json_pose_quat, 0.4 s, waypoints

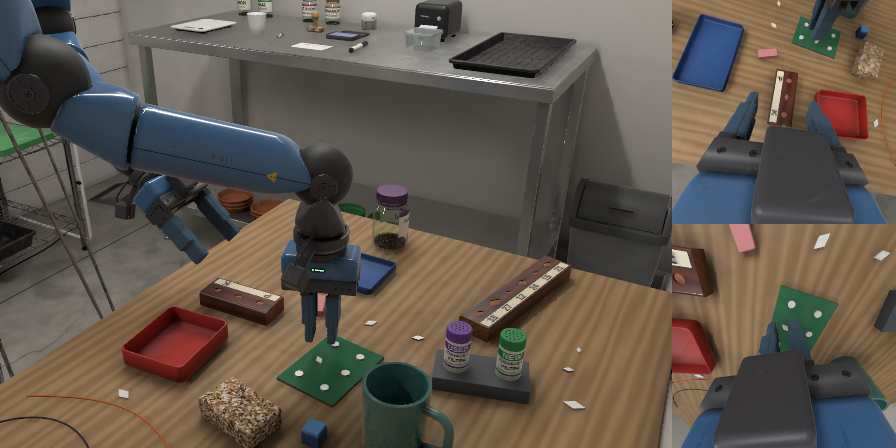R 537 -146 45, 0 0 -100, 100 -9 0, 18. L 366 -10 101, 68 -30 -67, -40 -92 0, 70. Base. Camera 593 -867 561, -5 89 -44, 100 5 1
{"right": {"position": [0.537, -0.146, 0.045], "rotation": [0.002, -0.738, -0.674, 0.001], "gripper": 0.018}, "left": {"position": [0.366, -0.010, 0.101], "rotation": [0.082, 0.894, -0.186, 0.400], "gripper": 0.070}, "base": [0.000, 0.000, 0.000]}

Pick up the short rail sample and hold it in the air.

{"right": {"position": [0.537, -0.146, 0.042]}, "left": {"position": [0.367, -0.011, 0.097], "rotation": [0.078, 0.894, -0.192, 0.396]}}
